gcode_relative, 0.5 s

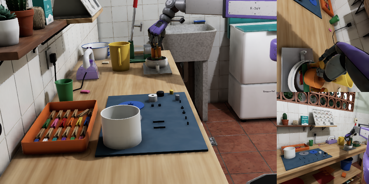R 356 -665 146, -1 -29 -96, 97 23 -8, 20, tips 15 29 121, 24 66 123, 6 64 122, -8 29 70, -17 31 60. Base. Camera 1371 894 513, -47 -82 -32, -86 51 -6

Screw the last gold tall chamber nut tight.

G91 G1 X-0.2 Y-0.7 Z0.0 A0.2 B0.0 C-8.0 S2.7
M100 (thumb) 0.0 11.4 -3.5
M100 (index) -1.1 -5.8 -1.0
M100 (middle) -0.8 -3.8 -2.2
M100 (ring) 0.3 -0.9 -3.1
M100 (little) 1.8 -1.5 -5.3
